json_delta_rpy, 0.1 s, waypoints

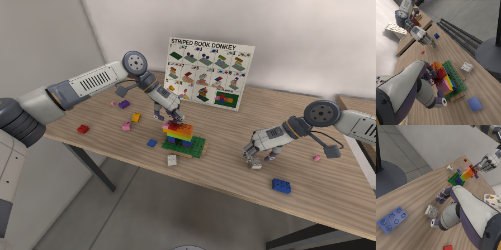R 402 -256 793, 0 0 -100, 5 100 0, 48, tips 15 15 124, 23 78 125, 6 79 125, -10 40 66, -21 39 60. L 531 53 854, 0 -1 -100, 36 93 -1, 23, tips 16 -20 106, 17 -73 106, 6 -44 74, -10 -40 66, -21 -39 59. Base. Head -2 46. Camera 129 -3 1246, 70 -2 -71, -3 -100 0

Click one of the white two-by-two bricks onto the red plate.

{"right": {"position": {"x": 1.1, "y": 0.1, "z": 0.0}, "rotation": {"roll": -0.1, "pitch": 0.1, "yaw": 0.8}, "grip": 0.51, "thumb": {"thumb_x": 0.1, "thumb_y": -0.7, "thumb_z": 0.0}, "index": {"index_x": 0.0, "index_y": 0.1, "index_z": 0.0}, "middle": {"middle_x": 0.0, "middle_y": 0.1, "middle_z": 0.0}, "ring": {"ring_x": -0.1, "ring_y": 0.1, "ring_z": -0.6}, "little": {"little_x": -0.7, "little_y": 0.9, "little_z": -0.9}}, "left": {"position": {"x": 1.2, "y": 0.9, "z": -11.9}, "rotation": {"roll": 0.5, "pitch": 0.1, "yaw": 0.0}, "grip": 0.25, "thumb": {"thumb_x": -0.1, "thumb_y": 0.0, "thumb_z": 0.0}, "index": {"index_x": -0.4, "index_y": -0.4, "index_z": 1.6}, "middle": {"middle_x": 0.0, "middle_y": 0.0, "middle_z": 0.1}, "ring": {"ring_x": -0.1, "ring_y": -0.2, "ring_z": -0.6}, "little": {"little_x": 0.3, "little_y": 0.0, "little_z": 0.1}}, "base": {"forward": 0.0, "left": -0.2, "turn_left": 0.0}, "head": {"pan": -0.3, "tilt": -0.1}}
